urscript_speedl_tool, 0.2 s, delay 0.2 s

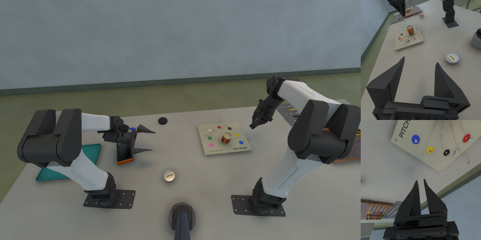R 375 532 461, 7 96 26, -81 -10 57, 15. L -128 516 351, 94 33 2, -13 42 -90, 75. Camera 645, 0 73 68, 100 0 0

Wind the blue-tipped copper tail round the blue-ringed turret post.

speedl(in_tool([-0.049, -0.027, 0.074, 0.28, -0.10, 1.09]), a=5) # right
rq_move(205) # right
speedl(in_tool([0.000, 0.000, 0.000, 0.00, 0.00, 0.00]), a=5) # left
rq_move(0) # left
